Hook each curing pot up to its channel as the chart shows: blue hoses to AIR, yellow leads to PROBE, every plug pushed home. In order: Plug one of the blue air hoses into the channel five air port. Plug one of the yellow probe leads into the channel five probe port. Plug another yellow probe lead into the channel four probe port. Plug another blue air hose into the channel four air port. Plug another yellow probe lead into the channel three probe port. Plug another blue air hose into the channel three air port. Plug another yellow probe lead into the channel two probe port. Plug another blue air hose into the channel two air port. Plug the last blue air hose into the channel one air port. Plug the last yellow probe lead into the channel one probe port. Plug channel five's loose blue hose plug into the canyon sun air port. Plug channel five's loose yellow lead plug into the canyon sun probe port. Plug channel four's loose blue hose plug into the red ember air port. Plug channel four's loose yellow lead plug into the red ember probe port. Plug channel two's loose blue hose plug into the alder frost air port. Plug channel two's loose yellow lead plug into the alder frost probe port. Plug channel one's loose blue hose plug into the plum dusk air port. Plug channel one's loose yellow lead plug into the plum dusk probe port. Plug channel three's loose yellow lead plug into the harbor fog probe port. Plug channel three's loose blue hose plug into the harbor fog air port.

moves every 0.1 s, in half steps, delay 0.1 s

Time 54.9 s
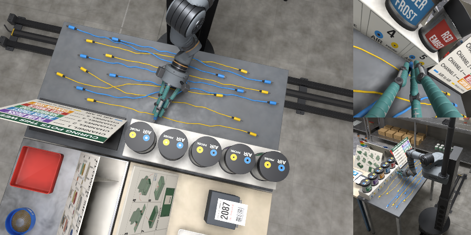C578 R485750308460549423477413457018e508656356

hold
hold
hold
hold
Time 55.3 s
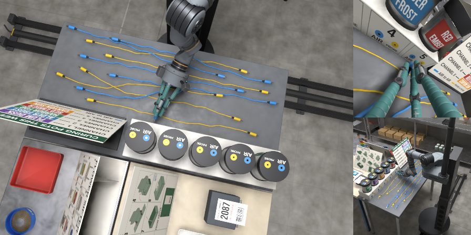C578 R485750308459549423477413456018e508656356

hold
hold
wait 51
R499502502496496501500
R498502501489490503500
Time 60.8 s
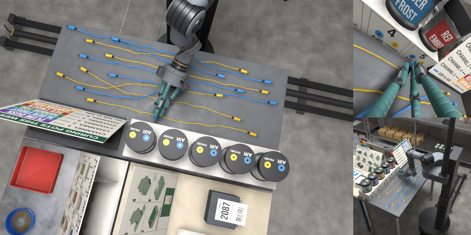C578 R485750308460548422478413457018e507657357

R498504501480484504500
R497504503475480505500
R499504504474478504500
R499504504474478504500
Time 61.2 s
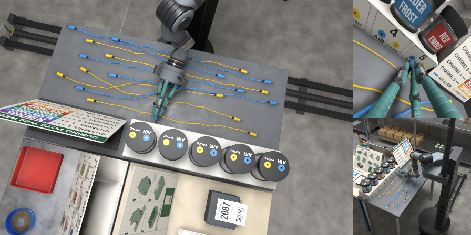C578 R484751308469533411486406470018e498669367

R499504504478482504500
R501502504487486502500
R501502504493492502500
R499500502
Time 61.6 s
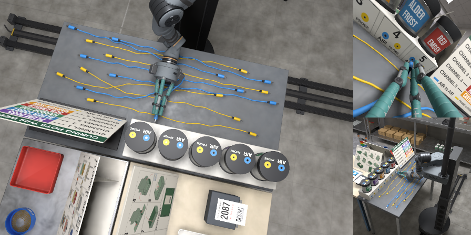C578 R484752309478522405491403480018e494677376

R500500500500500500500
hold
R500500500
hold
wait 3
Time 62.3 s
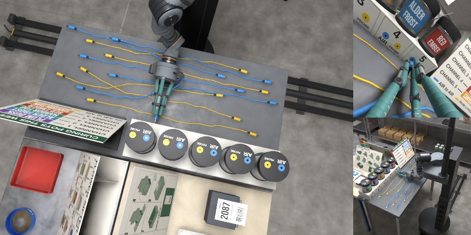C578 R484752309478522405491403480018e493677376

hold
hold
hold
hold
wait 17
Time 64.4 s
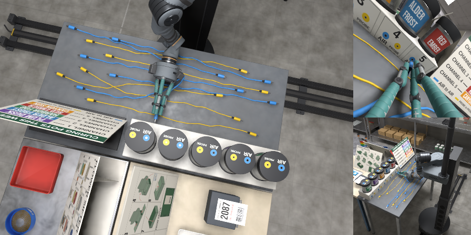C578 R484752309478522405491403480018e493677376

R500500494
R497500489498502499500
R497502489
R499502491
R499500491
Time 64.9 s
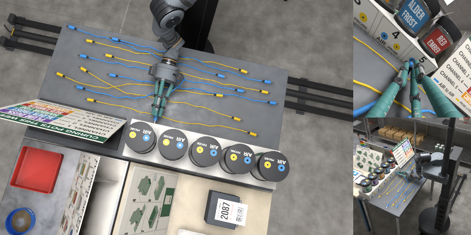C578 R484752307477521405490402481018e495678374

R499498491
R498498493
R498500493
R496500493
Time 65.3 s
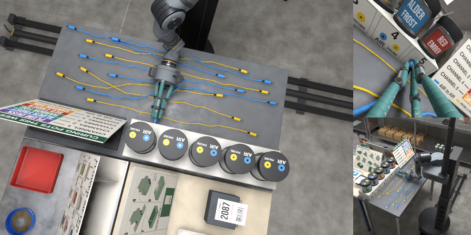C578 R484752306477521405490402481018e495677373

R496500493
hold
R498500493
hold
R498500493499500502500
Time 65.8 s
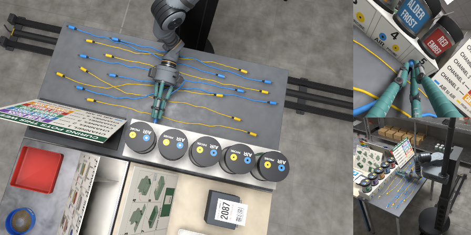C578 R484752305477521405490402480018e496677373

hold
hold
hold
hold
R497500495
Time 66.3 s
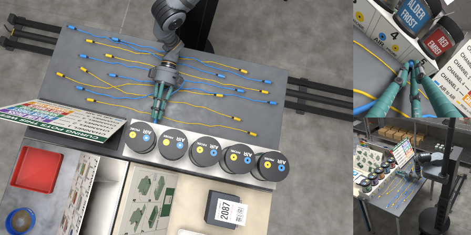C578 R483752305477521405491402480018e496677372

R496500486
R494498479
R494498477
hold
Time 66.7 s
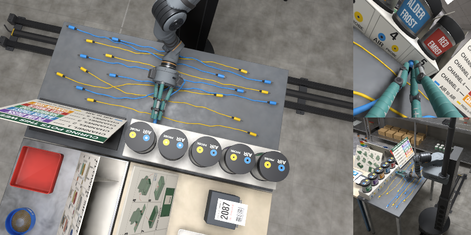C578 R483751303477522405490403480018e496677371

hold
R496498486
R495498484
R495498482
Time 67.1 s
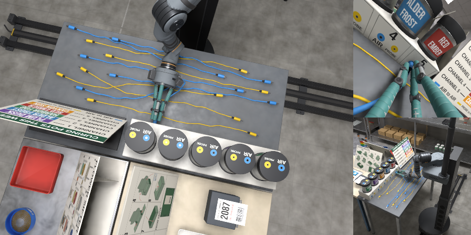C578 R483751303477522405490403480018e496677370

hold
hold
R494498479
hold
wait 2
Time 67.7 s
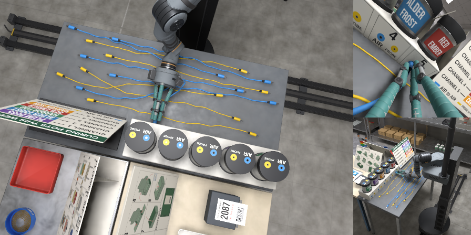C578 R483751303477522405490403480018e496676370

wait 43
R497500489
R499500498498500501510
R500502500
R499502504498500499510
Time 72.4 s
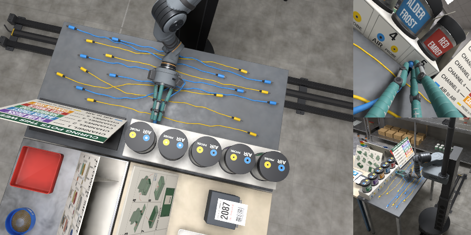C578 R483752303477522405490402480025e496677371

R503496511
R503490518
R506480529
R509468540
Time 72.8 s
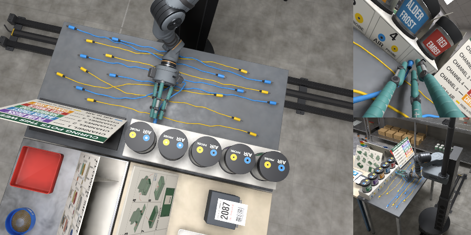C578 R484750307477521405490402480029e494675373

R516460549499496502500
R525458547501492502495
R539464531501484502500
R551476511503476503500
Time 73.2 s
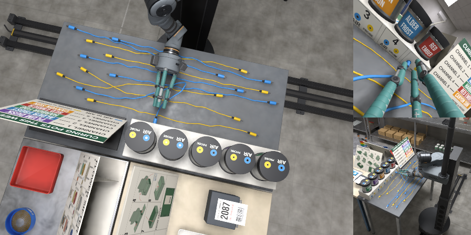C578 R489741316482523404492403478024e487668381

R563488492505468506500e489476501
R573496481505462506500e494482486
R575500475505462504500e506478473
R575502475507462504500
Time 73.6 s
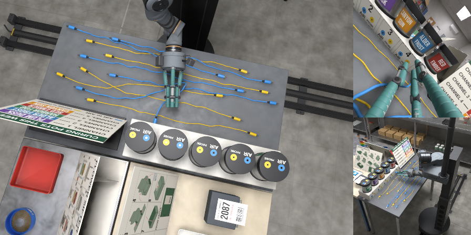C578 R503740313505526404502403474024e487664379

R576500477507462504500
R574500477507462504500
R574502477509462505500
R574502479508462507500
